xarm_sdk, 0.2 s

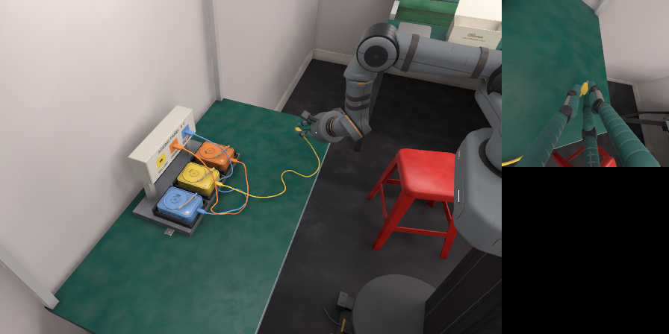R 582 -290 63, 62 -48 -62, 49 -39 78, 19. Camera 373 676 880, 27 -64 -72, -92 -39 -1
arm.set_servo_cartesian([582.0, -290.3, 63.1, 128.7, -0.4, 51.7])
arm.set_gripper_position(125)

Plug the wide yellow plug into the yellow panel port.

arm.set_servo_cartesian([587.7, -252.2, 95.1, 128.2, -0.2, 55.7])
arm.set_gripper_position(0)
